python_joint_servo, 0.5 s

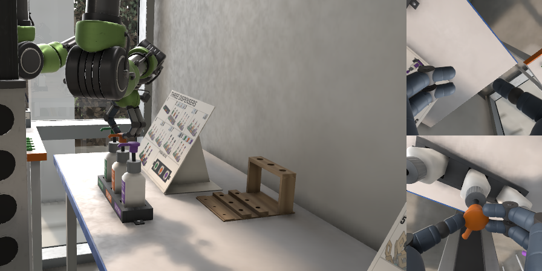R joints -36 -18 117 37 -83 120, 266 3 183, -8 -2 -100, 15 -99 0, 21, tips 0 -19 128, 12 18 129, -12 20 129. L joints 18 -7 118 -42 -107 -102, 367 385 241, 0 0 -100, -34 94 0, 45, tips 0 32 130, 12 -31 131, -12 -31 131. Torso joints 816. Base. Camera -479 -1051 464, 69 69 -20, 71 -70 5
right.servo_j([-0.635, -0.314, 2.043, 0.642, -1.450, 2.095])
right.gripper.move(0.021)
right.move_thumb(0.000, -0.019, 0.128)
right.move_index(0.012, 0.018, 0.129)
right.move_middle(-0.012, 0.020, 0.129)
left.servo_j([0.307, -0.123, 2.052, -0.734, -1.870, -1.779])
left.gripper.move(0.045)
left.move_thumb(0.000, 0.032, 0.130)
left.move_index(0.012, -0.031, 0.131)
left.move_middle(-0.012, -0.031, 0.131)
torso.move(0.816)
base.move(0.000, 0.000, 0.000)

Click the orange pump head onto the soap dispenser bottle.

right.servo_j([-0.634, -0.313, 2.068, 0.641, -1.471, 2.110])
right.gripper.move(0.006)
right.move_thumb(0.000, -0.005, 0.121)
right.move_index(0.012, 0.007, 0.124)
right.move_middle(-0.012, 0.006, 0.123)
left.move_thumb(0.000, 0.032, 0.129)
left.move_index(0.012, -0.031, 0.130)
left.move_middle(-0.012, -0.031, 0.130)
